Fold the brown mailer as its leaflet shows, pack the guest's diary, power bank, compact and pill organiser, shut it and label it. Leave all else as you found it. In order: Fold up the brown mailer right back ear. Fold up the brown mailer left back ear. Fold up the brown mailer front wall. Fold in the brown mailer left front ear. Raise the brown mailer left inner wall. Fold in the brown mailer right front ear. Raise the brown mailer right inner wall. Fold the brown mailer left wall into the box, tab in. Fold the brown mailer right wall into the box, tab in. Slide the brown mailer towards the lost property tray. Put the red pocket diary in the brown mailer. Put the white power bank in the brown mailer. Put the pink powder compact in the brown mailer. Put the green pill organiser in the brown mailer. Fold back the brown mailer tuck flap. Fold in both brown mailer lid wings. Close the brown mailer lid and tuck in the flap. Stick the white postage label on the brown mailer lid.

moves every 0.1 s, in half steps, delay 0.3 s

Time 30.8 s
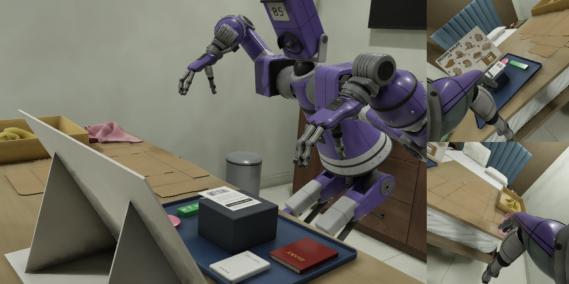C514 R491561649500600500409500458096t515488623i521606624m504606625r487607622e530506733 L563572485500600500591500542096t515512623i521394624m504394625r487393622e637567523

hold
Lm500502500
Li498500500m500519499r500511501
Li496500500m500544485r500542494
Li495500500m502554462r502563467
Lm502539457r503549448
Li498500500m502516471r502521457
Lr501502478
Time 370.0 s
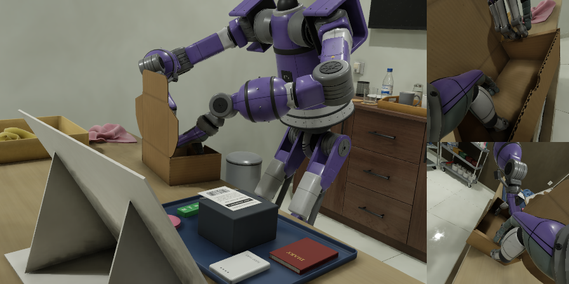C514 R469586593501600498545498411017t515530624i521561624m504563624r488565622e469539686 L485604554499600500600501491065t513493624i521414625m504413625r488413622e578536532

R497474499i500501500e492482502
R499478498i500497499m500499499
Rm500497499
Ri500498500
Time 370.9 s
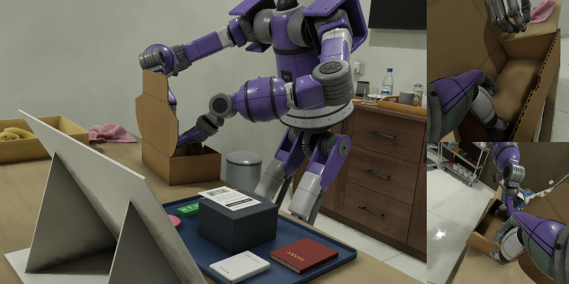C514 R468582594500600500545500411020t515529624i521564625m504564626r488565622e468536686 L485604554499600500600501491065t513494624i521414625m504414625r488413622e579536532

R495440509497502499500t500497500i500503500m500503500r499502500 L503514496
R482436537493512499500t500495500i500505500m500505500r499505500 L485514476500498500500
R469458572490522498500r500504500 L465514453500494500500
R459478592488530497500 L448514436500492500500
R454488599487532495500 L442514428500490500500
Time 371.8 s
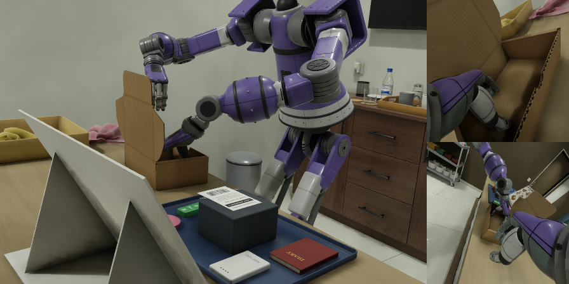C514 R459569614501599489524490403030t515525624i521569625m504569626r488570622e470530708 L474604541499600501600501496066t517495624i521414625m504414625r489413622e571535534

R463496581488526497500 L447512434498492501500
R471498560492520497500 L458512447500494500500
R482500533 L477514469500496500500
R493502512499504498500 L493508486
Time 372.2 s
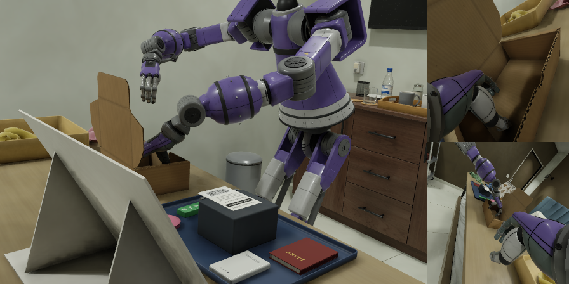C514 R451567634499598478501478402030t515525624i521569625m504569626r488570622e480518731 L462604527499600501600501502066t517495624i521414625m504414625r488414622e557535540

L501484493
R500500496500500500500 L502452495
R501500497 L499418498t499500500m500499500e529458458
L504406505t499503500i500497500m500497500r499496500
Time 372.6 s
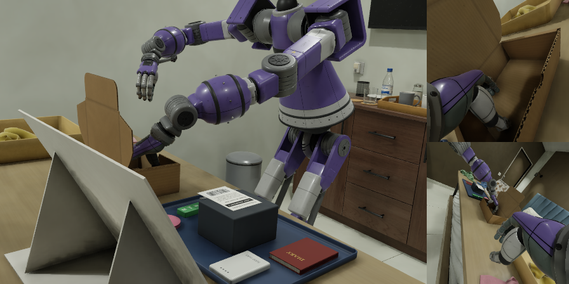C514 R448567640499597476494475403030t515525624i521569625m504569626r488570622e484512737 L457604522500600501600500504066t517494624i521413625m504414625r488413622e546534547

L516418521500504500500t499509500i500492500m500491500r499491500
L531436538500510500500t500512500i500488500m500488500r500488500
L547460558502514499500
L555472567502516499500i500496500m500496500
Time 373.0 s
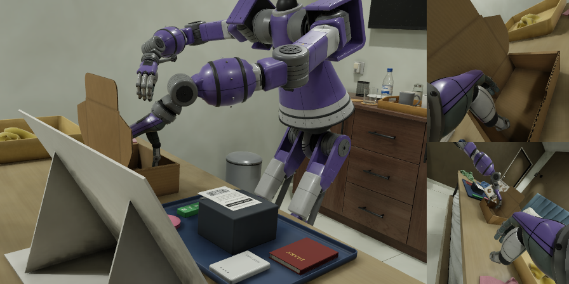C514 R448567640498597475494475403030t515525624i521569625m504569626r488570622e484512737 L458588522499600500600501504069t515495625i521411625m504411625r487410622e552527540

L551488562501514497500
L538492548502510499500e534490484
L522496529502506499500
hold
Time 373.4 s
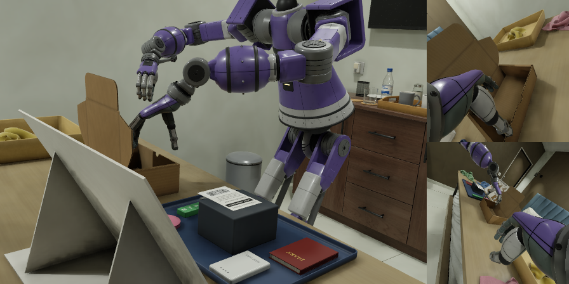C514 R448567640499597476494475403030t515525624i521569625m504569626r488570622e484512737 L467580534499600500600501495090t515506625i521401625m504401625r488400622e564523532

hold
hold
hold
hold
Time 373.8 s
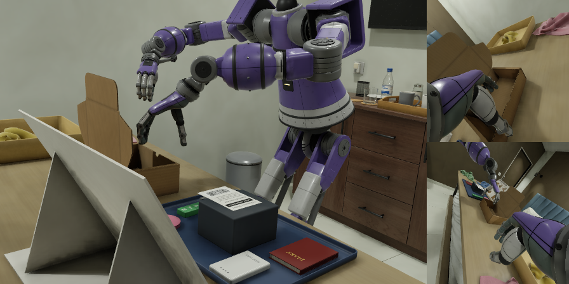C514 R448567640499597476494476403030t515525624i521569625m504569626r488570622e484512737 L471579539499600500600501491090t515506625i521401625m504401625r488400622e569522529

hold
hold
hold
R501500502
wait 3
L528500485500508500500t500502500i500498500m500498500r500498500
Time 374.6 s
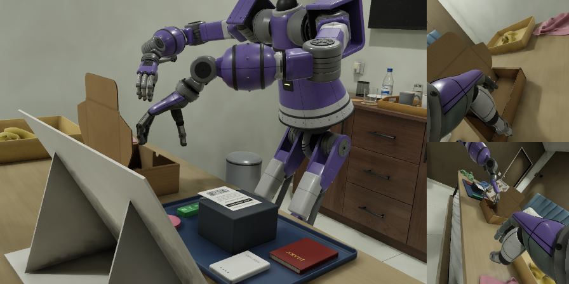C514 R448567640499597476494476403030t515525624i521569625m504569626r488570622e484512737 L471579539499600500600501491090t515506625i521401625m504401625r488400622e569522530

L558500468500518500500
R502500499 L582500453500522500500
L593500448500526500500
L596500446500526500500
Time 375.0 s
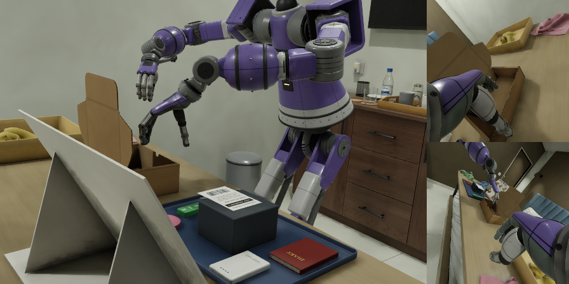C514 R448567640499597476494476403030t515525624i521569625m504569626r488570622e485512737 L475579537499600500599501487093t515507624i521399625m504400625r488399622e571522529

L596500446500526500500
L598500445501528497500
L596500446501528497500
L594500445502526499500e553484500
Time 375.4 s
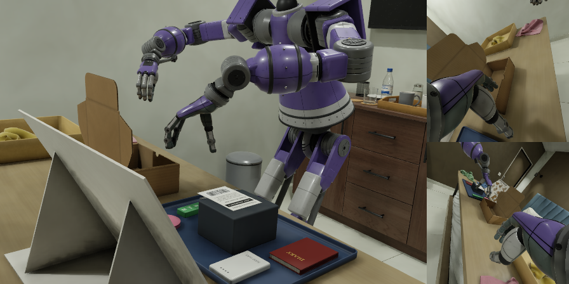C514 R448567640499597476494475403030t515525624i521569625m504569626r488570622e485512737 L493579526499600500595501470094t515508624i521399625m504399625r488398622e587521526

L595500444500526500500
L594498447499526498500
L596500446499528498500
L594500447501528497500
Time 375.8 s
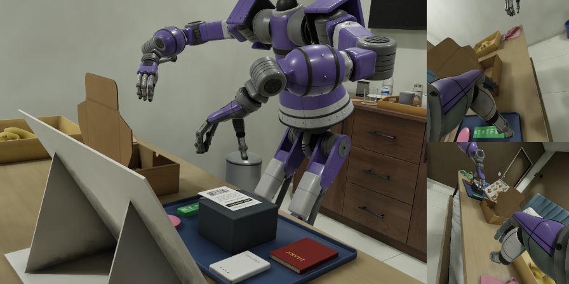C514 R448567640499597476494475403030t515525624i521569625m504569626r488570622e485512737 L513579515499600500588501452094t515508624i521399625m504399625r488398622e600519525

L595500444501526497500
L594500447499526498500
L589502450499526498500
L577502457499522498500
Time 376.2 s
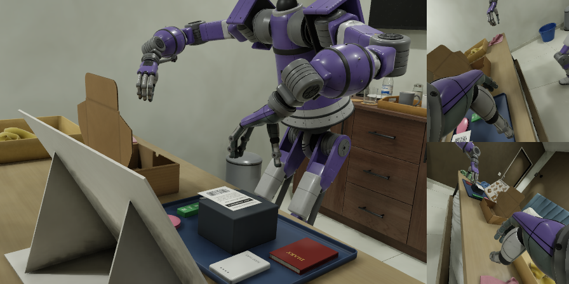C514 R448567640499597476494476403030t515525624i521569625m504569626r488570622e485512737 L533579504499600500577500436094t515508624i521399625m504399625r488398622e608517526

L560500468499516498500
L535500481499510498500
hold
hold
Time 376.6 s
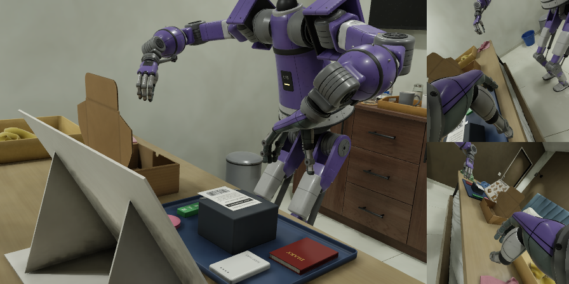C514 R448567640499597476494476403030t515525624i521569625m504569626r488570622e485512737 L550579495499600500565500424094t515508624i521399625m504399625r488398622e611516527

hold
hold
B503503500
B509509500
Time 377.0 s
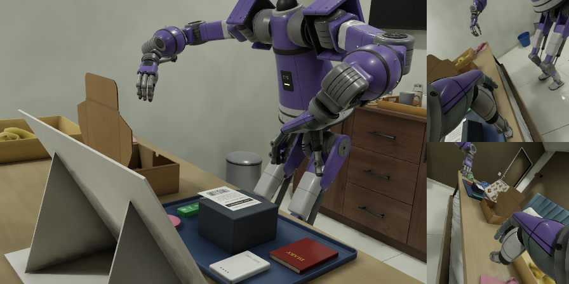C514 R448567640499597476494476403030t515525624i521569625m504569626r488570622e485512737 L553579493500600500563500422094t515508624i521399625m504399625r488398622e611516527

B516517501
B522523501
B526528501
B530532501
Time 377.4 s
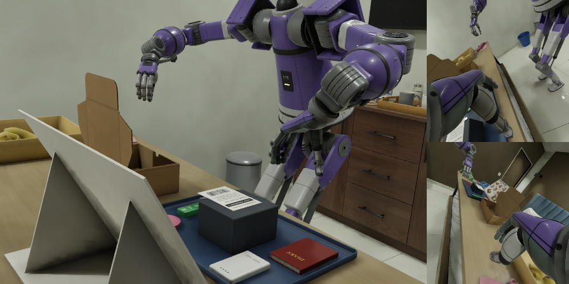C514 R447567638498597475494475403030t515525624i521569625m504569626r488570622e484512735 L553578491500600499563499422094t515508624i521399625m504399625r488398622e610516525

L500500500 B533535501
B534535502
B534536502
B532534501
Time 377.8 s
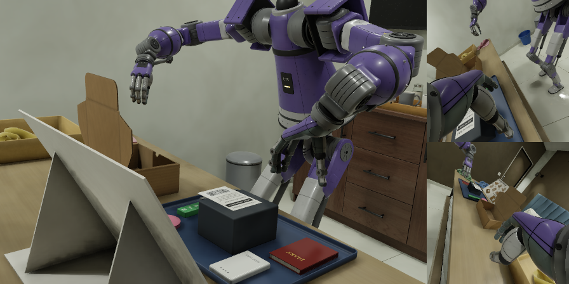C514 R445567620499597475495475403030t515525624i521569625m504569626r488570622e482512720 L551578474500600499563499423094t515508624i521399625m504399625r488398622e609516510

B530532501
R501500502 B526528501
B521522501
B515516500
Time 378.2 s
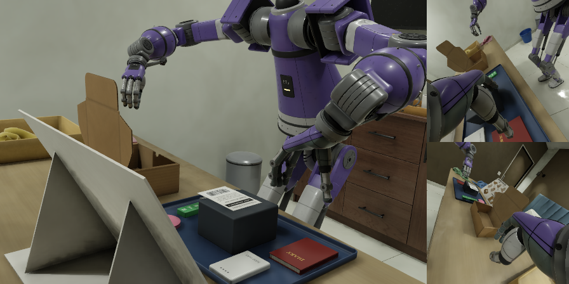C514 R442567600499597476495476403030t515525624i521569625m504569626r488570622e478512700 L548579453500600500564500423094t515508624i521399625m504399625r488398622e606516490

L500496504500500500500 B509509500
hold
hold
hold
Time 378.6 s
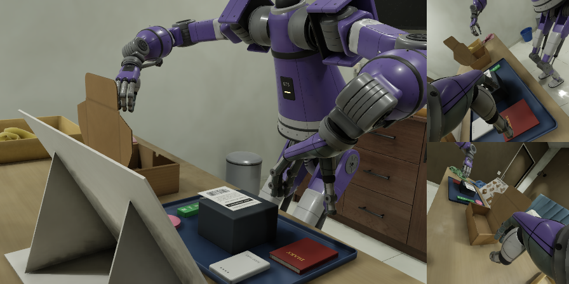C514 R440567588499597476495476403030t515525624i521569625m504569626r488570622e476512686 L547579441500600500564500423094t515508624i521399625m504399625r488398622e604516477

hold
L501502497
hold
hold
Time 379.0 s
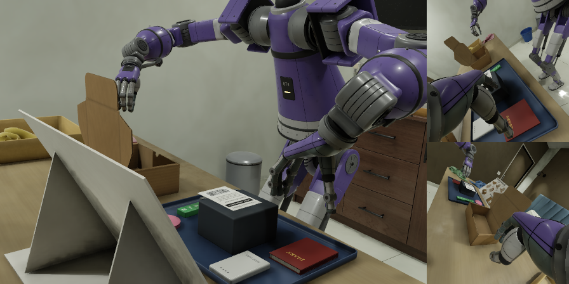C514 R440567588499597476495476403030t515525624i521569625m504569626r488570622e476512685 L547578442500600500564500423094t515508624i521399625m504399625r488398622e604516476

hold
L512520488496500497500t500497500i500503500m500503500r500503500
L525542477493500494500t500492502i500505501
L529558473492500493500t500499500i500502500r500500499
L527562477492500493500t500494501i500503501m500503501r500501500
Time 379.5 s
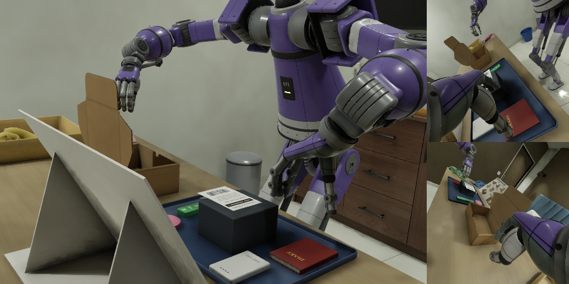C514 R440567588499597476495476403030t515525624i521569625m504569626r488570622e476512685 L547579441500600500564500423094t515508624i521399625m504399625r488398622e604516476

L516558486t500484501i500508501m500505500
L506550495t500501500i500499500m500501500r500501500
L502546499t500507498i500496499m500498500
L500542500
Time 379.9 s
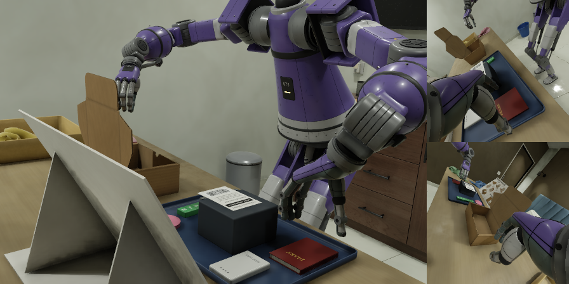C514 R440567588499597476495476403030t515525624i521569625m504569626r488570622e476512685 L552589436504600495564493423085t515503625i521403626m504402625r488400622e601520476

L500530500
L500516500
L504506509t500501500
L508504518
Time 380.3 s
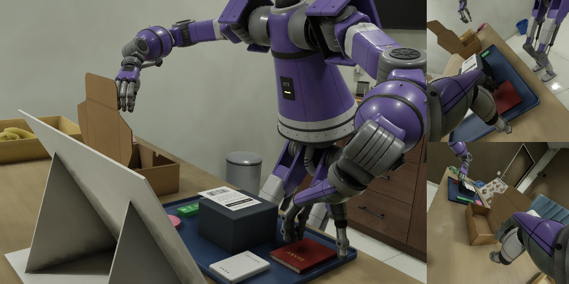C514 R440567588499597476495476403030t515525624i521569625m504569626r488570622e476512685 L553599436505600494564493423085t515503625i521402626m504403625r488401622e597525476

L514504525m500498500
L514502525
L511494519
L506484513m501498501
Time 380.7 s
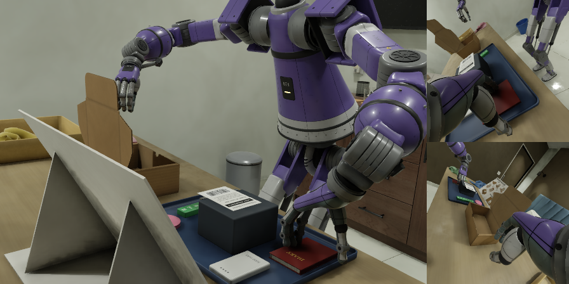C514 R440567588499597476495476403030t515525624i521569625m504569626r488570622e476512685 L554601437505600494564493423087t515505624i521402626m504403625r488401622e599525477

L497472512504500503500
L491464518507500506500
L490466522508500507500m500501500
L493472519508500507500
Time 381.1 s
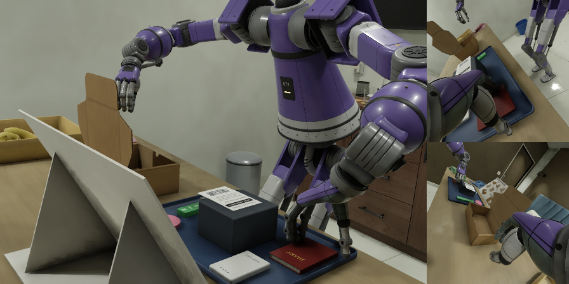C514 R440567588499597476495476403030t515525624i521569625m504569626r488570622e476512685 L556599441505600494564492423088t515505624i521402626m504401625r488401622e605522477

L496484511
L497494504503500501500
hold
hold
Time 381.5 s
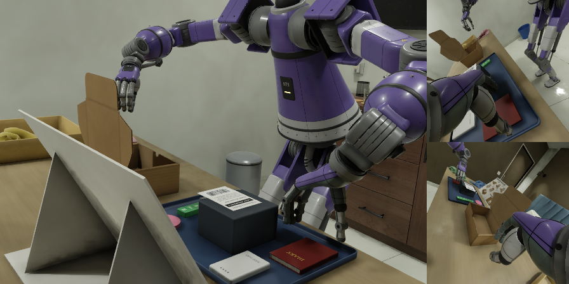C514 R440567588499597476495476403030t515525624i521569625m504569626r488570622e476512685 L554593445500600499564499423088t515505624i521402626m504401626r488401622e609519478

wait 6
L501498502
hold
hold
hold
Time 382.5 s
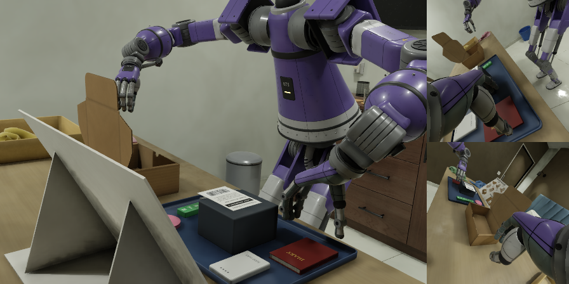C514 R440567588499597476495476403030t515525624i521569625m504569626r488570622e476512685 L554592445500600500564500423088t515505624i521402626m504401626r488401622e609519478

L499514478496500497500
L496526458493500494500e454516491
L493534452492500493500
L495534460492500493500
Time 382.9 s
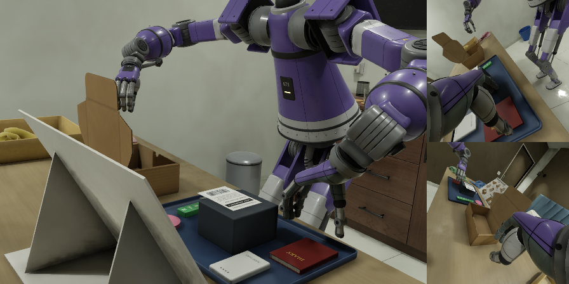C514 R440567588499597476495476403030t515525624i521569625m504569626r488570622e476512685 L554592446500600500564500423088t515505624i521402626m504401626r488401622e609519478

L499536478
L500530491
L499518498
Lm499500500
